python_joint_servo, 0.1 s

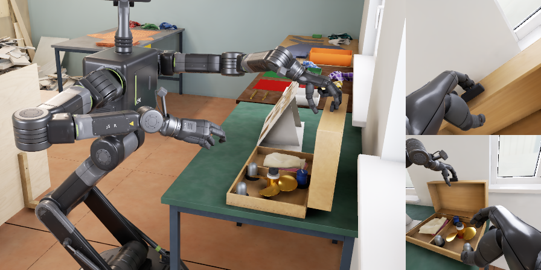R joints 139 95 -139 134 77 -23 56, 402 -220 1041, 18 71 -68, 97 0 26, 60, tips 15 9 124, 24 84 125, 6 84 125, -10 40 66, -21 39 59. L joints 94 10 -74 59 38 -65 52, 727 30 1106, 37 0 -93, -93 2 -37, 52, tips 15 -14 125, 24 -81 126, 6 -81 126, -10 -40 66, -21 -39 59. Torso joints 283. Base. Camera 773 -1472 1556, -28 89 -36, 95 31 2
right.servo_j([2.419, 1.652, -2.434, 2.342, 1.348, -0.396, 0.981])
right.gripper.move(0.060)
right.move_thumb(0.015, 0.009, 0.124)
right.move_index(0.024, 0.084, 0.125)
right.move_middle(0.006, 0.084, 0.125)
right.move_ring(-0.010, 0.040, 0.066)
right.move_little(-0.021, 0.039, 0.059)
left.servo_j([1.640, 0.166, -1.283, 1.036, 0.664, -1.137, 0.909])
left.gripper.move(0.052)
left.move_thumb(0.015, -0.014, 0.125)
left.move_index(0.024, -0.081, 0.126)
left.move_middle(0.006, -0.081, 0.126)
left.move_ring(-0.010, -0.040, 0.066)
left.move_little(-0.021, -0.039, 0.059)
torso.move(0.283)
base.move(0.000, 0.000, 0.000)

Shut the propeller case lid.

right.move_thumb(0.015, 0.010, 0.124)
right.move_little(-0.021, 0.040, 0.059)
left.servo_j([1.643, 0.174, -1.275, 1.056, 0.683, -1.162, 0.906])
left.gripper.move(0.050)
left.move_index(0.024, -0.078, 0.125)
left.move_middle(0.006, -0.079, 0.125)
left.move_ring(-0.010, -0.040, 0.067)
left.move_little(-0.021, -0.039, 0.060)
